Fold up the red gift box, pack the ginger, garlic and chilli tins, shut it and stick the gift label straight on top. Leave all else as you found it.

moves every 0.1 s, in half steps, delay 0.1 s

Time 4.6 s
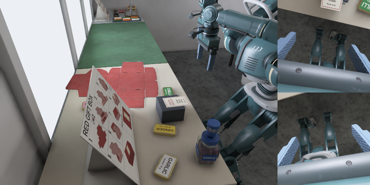C533 R589596528500600500490500600110e610554599 L571597454500600500490500599110e624553402

hold
R500494500 L500494500
R500480500e500482500 L500480500e500482500
R500464500e500464500 L500464500e500464500
R500452500e500454500 L500452500e500454500
R500450500e500454498 L500450500e500454502
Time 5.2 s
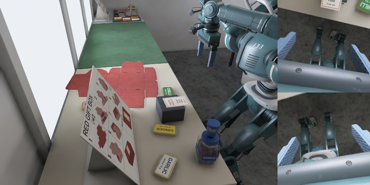C533 R589589528500600500490500600110e610548599 L571590454500600500489500599110e624547402

R500454500e500456498 L500454500e500456500
R500466500e500460502 L500466500e500460498
R500484500e498474502 L500484500e500474496
hold
hold
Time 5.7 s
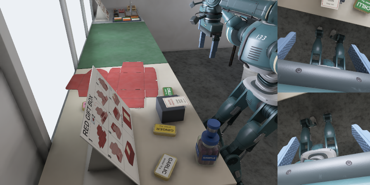C533 R589582528500600500490500600110e610540599 L571583454500600500490500599110e624539401

hold
hold
hold
B502498499
B505493497
B510487494
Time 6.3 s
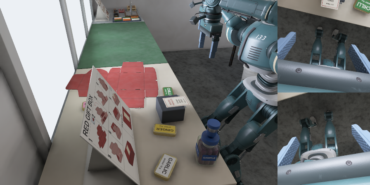C533 R588581529500600500490500600110e609540600 L570583455500600500490500599110e623539403

B514482492
B518477490
B522473488
B524470486
B526467485
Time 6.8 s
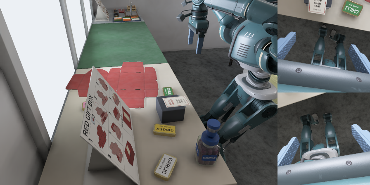C533 R578582544500600500494500600110e602540614 L557583471500600500494500600110e608539416

B528464484
B530462483
B530462483
B530462483
B529463484
